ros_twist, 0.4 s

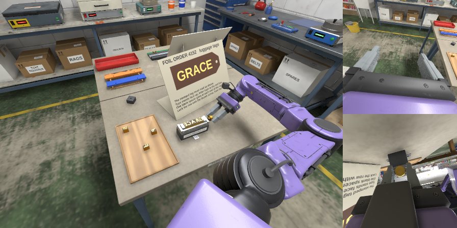R 277 -567 927, 30 75 -59, -90 43 9, 32. L 422 332 1236, 89 -29 -34, -35 -93 -12, 94. Base. Head -50 46. Camera 102 -63 1458, 45 -54 -71, -77 -64 0

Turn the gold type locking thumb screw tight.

right_twist: {linear: {x: 0.002, y: 0.006, z: 0.012}, angular: {x: -1.41, y: 0.40, z: 0.01}}
right_gripper: {position: 0.032}
left_twist: {linear: {x: 0.000, y: 0.000, z: 0.000}, angular: {x: 0.00, y: 0.00, z: 0.00}}
left_gripper: {position: 0.094}
cmd_vel: {linear: {x: 0.000, y: 0.000}, angular: {z: 0.000}}
head: {pan: 0.00, tilt: 0.00}
